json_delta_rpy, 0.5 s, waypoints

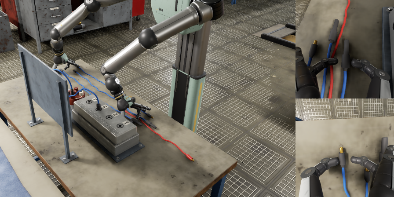R 502 -591 865, -17 -20 -97, -98 1 17, 26, tips 0 -23 129, 23 101 130, 0 21 131, -23 102 130. L 475 151 867, -19 59 -79, 98 12 -15, 30, tips 0 25 128, 23 -103 129, 0 -23 131, -23 -102 129. Base. Camera 1306 1122 1838, -58 -61 -54, -75 66 5

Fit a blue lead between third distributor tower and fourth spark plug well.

{"right": {"position": {"x": 0.3, "y": 0.0, "z": -0.7}, "rotation": {"roll": -0.1, "pitch": 0.1, "yaw": -0.1}, "grip": 0.14, "thumb": {"thumb_x": 0.0, "thumb_y": 4.1, "thumb_z": 1.0}, "index": {"index_x": 0.0, "index_y": 1.5, "index_z": -1.7}, "middle": {"middle_x": 0.0, "middle_y": -5.1, "middle_z": 0.0}, "ring": {"ring_x": 0.0, "ring_y": 1.8, "ring_z": -1.7}}, "left": {"position": {"x": -1.7, "y": -0.3, "z": -2.7}, "rotation": {"roll": -0.2, "pitch": 0.2, "yaw": -0.1}, "grip": 0.17, "thumb": {"thumb_x": 0.0, "thumb_y": -4.5, "thumb_z": 0.6}, "index": {"index_x": 0.0, "index_y": -0.2, "index_z": 0.4}, "middle": {"middle_x": 0.0, "middle_y": 5.1, "middle_z": 0.0}, "ring": {"ring_x": 0.0, "ring_y": 0.1, "ring_z": 0.1}}, "base": {"forward": -0.3, "left": 0.3, "turn_left": 0.0}}
